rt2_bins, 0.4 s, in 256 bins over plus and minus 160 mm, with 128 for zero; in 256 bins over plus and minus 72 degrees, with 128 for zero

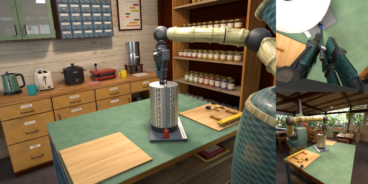R 806 -30 291, 0 1 -100, 96 29 1, 12. Camera -212 561 529, 88 -38 -27, -41 -91 -6

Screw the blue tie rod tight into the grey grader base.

0 128 128 128 128 128 46 255
